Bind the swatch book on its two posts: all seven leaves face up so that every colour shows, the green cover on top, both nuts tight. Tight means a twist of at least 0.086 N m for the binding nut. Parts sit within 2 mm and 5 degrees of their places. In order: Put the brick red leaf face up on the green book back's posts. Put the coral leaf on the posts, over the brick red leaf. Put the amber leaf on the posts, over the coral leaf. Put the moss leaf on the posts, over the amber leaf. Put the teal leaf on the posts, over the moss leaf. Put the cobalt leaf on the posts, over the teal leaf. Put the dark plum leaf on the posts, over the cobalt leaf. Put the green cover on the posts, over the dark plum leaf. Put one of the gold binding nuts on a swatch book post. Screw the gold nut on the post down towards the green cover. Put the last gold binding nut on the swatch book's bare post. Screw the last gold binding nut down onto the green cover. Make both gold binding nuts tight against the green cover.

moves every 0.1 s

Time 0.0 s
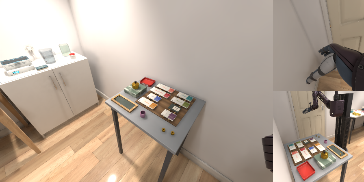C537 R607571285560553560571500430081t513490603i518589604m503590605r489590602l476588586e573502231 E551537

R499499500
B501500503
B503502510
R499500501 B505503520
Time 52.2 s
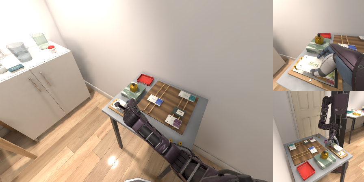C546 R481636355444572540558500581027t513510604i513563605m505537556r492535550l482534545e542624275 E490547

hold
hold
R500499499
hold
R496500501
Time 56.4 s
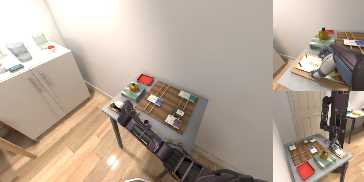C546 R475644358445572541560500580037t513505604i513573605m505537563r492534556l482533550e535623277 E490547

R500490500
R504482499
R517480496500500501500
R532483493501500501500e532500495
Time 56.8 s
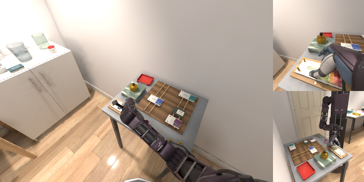C546 R480637357444572541560501580037t513505604i513573605m505537563r492534556l482533550e538623277 E490547

R545491492502499501500e544500490
R550497493501499502500e548498486
R552500498501500502500e547494487
R552501504e545489490
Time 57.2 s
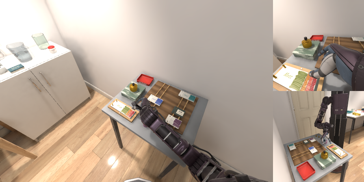C546 R499635355442570542559500581037t513505604i513573605m505537563r492534556l482533550e557622272 E490547

R551501510e542485494
R550501513e539483497
R551501515e537481498
R551501516e534479499
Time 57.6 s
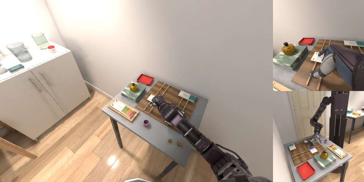C546 R524636361442570542559500581037t513505604i513573605m505537563r492534556l482533550e574615270 E490547

R550501516
R551501516
R551501516
R551501516
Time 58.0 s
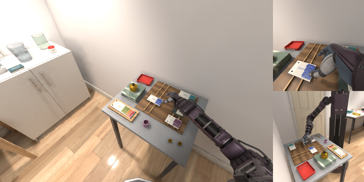C546 R546637368442570542559500581037t513505604i513573605m505537563r492534556l482533550e586605269 E490547

R550501516e522473506
R549501516
R550501516500500500500
R549501515
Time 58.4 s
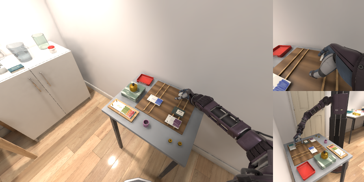C546 R568638375442569542559500581037t513505604i513573605m505537563r492534556l482533550e595594273 E490547

R545500513
R538500512
R529499509
R519499505
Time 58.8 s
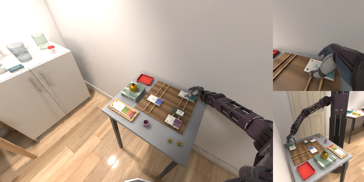C546 R584638379442569542559500581037t513505604i513573605m505537563r492534556l482533550e597584279 E490547

R508499502
R501500500
hold
R498499499
hold
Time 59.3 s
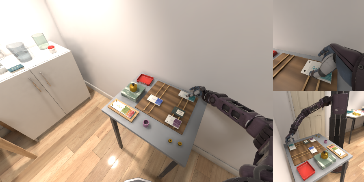C546 R585638380442570542559500581037t513505604i513573605m505537563r492534556l482533550e597583280 E490547

hold
hold
R497498499
hold
hold
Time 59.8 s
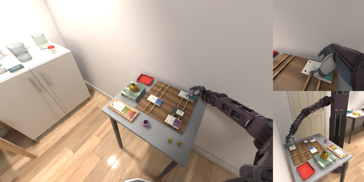C546 R585638380442569542559500581037t513505604i513573605m505537563r492534556l482533550e597583280 E490547

hold
R499505498e499500502
R499512498e496504503
R499514498e495507503
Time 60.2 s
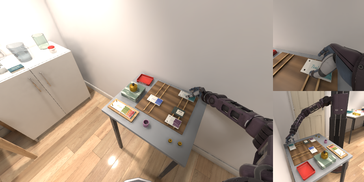C546 R585640380442569542559500581037t513505604i513573605m505537563r492534556l482533550e596584280 E490547

R499513498t500505500i500495500
R499509499
R499505499
R498502499t500504500i500495500
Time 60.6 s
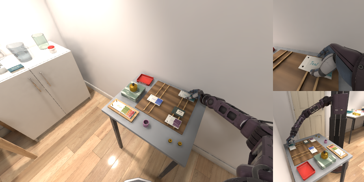C546 R585644379442569542559500581031t513509604i513569605m505537563r492534556l482533550e594587281 E490547

R499501499t500504500i500495500
Rt500504500i500495500
Rt500504500i500495500
Rt499500500i499495500
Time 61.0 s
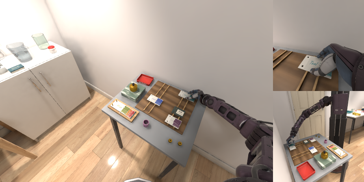C546 R585645379442569542559500581027t513511605i513564606m505537563r492534556l482533550e594587281 E490547

Ri499495500
Rt500503500i500497500r500500499
R498500499t500509499i501493498m500500498r500500498l500500498
R498498499t500513498i501488497m500500497r500500497
R498490499t500514498l501500498
R497482499t500511498i501489498m500500497r500500498l501500498
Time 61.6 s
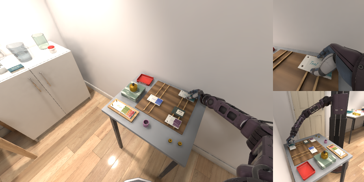C546 R585643379442570542559500581026t513511605i513564605m505537560r492534553l482533548e595585281 E490547

R490481496t500507499i501493499m500500497r500500498
R483484493t500506499i501494499r500500498l500500498
R480485491m500500497r500500498l500500498
R473489488500499500500t500506500
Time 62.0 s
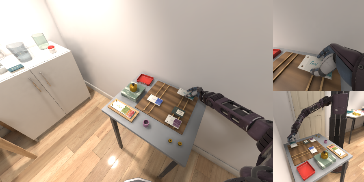C546 R581637378442570542559500581027t513511604i513564605m505537557r492534551l483533547e598584277 E490547

R460495484500499499500t500507500r499501499l500501499
R452498481
R451499480500500499500t500508499i500493499r499501499l500501499e493521488
R451499480t500507499i500494499r500501499e490520492
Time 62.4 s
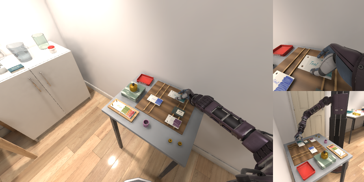C546 R561635370443571542559500581026t513511605i513564605m505537556r491535550l482534545e597592271 E490547

R450499480t500506499e487522494
R450500480e484523496
R450500480
R450500480499499499500m500500501l500500501
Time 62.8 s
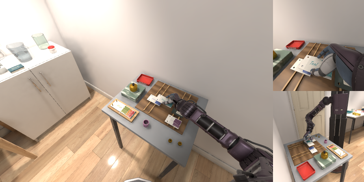C546 R543635363443571542559500581027t513511604i513564605m505537556r492535549l482534545e590602269 E490547

R449500480
R450500481e473523502
R450500481e471522502
R449500483e466522504
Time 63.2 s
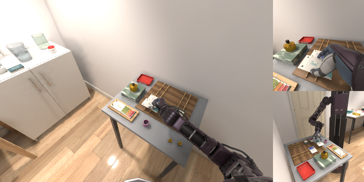C546 R519635354443571541558500581027t513511604i513564605m505537556r492535549l482534545e578612269 E490547

R447500487500500499500e460520507
R446500494
R447501502
R450502507499499500500
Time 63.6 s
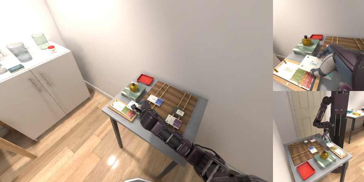C546 R496635351444572541558499581027t513511604i513564605m505537556r492535549l482534545e559621273 E490547

R456501509e461504516
R466501507t501508499i501493499e470500513
R476500505t500506500i500495500e479499508
R485500503e487500504
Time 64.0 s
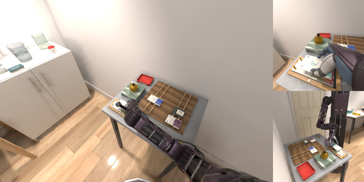C546 R481636355444572540558500582027t513511604i513564605m505537556r492535549l482534545e546621279 E490547

Re495500502
Ri501494499
hold
hold
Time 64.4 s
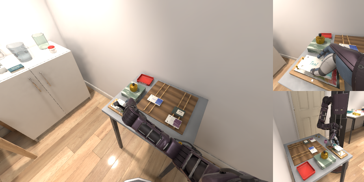C546 R480636355444572540558500582026t513511605i512564605m505537556r492535549l482534545e544621279 E490547

hold
hold
R500500500
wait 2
R500500499
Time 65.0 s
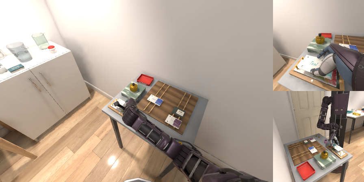C546 R480636355443572540558500582026t512511605i513564605m505537556r492535549l482534545e544621279 E490547

hold
R498500500
R494501502
R489501505500501500500
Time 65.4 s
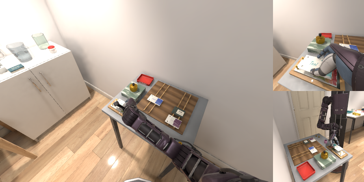C546 R479636356443572540558500582026t512511605i513564605m505537556r492535549l482534545e544621279 E490547

R487502507
R487502507500501500500
R490502505
R493501503
